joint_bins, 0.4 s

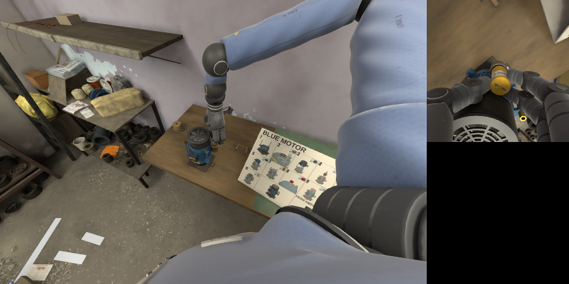R joints 117 42 -120 131 -69 9 -8, 579 -198 183, -1 1 -100, -100 -5 1, 19, tips 0 -20 176, 15 22 177, -15 20 178. Torso joints 749. Base. Head -20 49. Camera 130 -33 711, 61 -22 -76, -34 -94 0

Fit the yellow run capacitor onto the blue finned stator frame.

125 128 128 126 129 128 128 7 128 127 129 128 128 128 128 128 128 128 128 128 128 128 128
